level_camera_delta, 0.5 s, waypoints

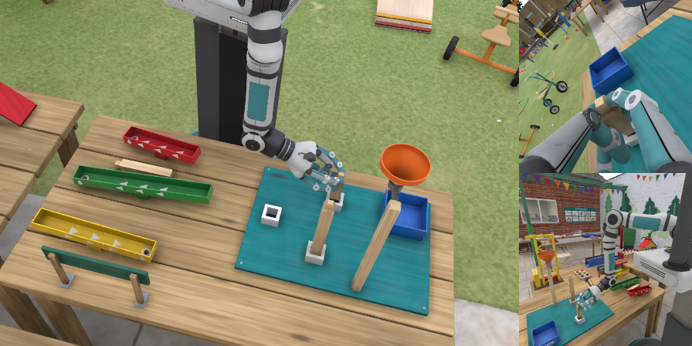R 281 1050 840, 91 35 -23, -34 94 8, 43, tips 0 28 100, 13 -4 147, 20 22 151, -20 23 151, -13 -4 147. Base. Camera 1193, 5 78 62, 100 -6 0

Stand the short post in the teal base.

R501504502500499498485t500500500i487502493m492497498r508498498l514502493 B500500500
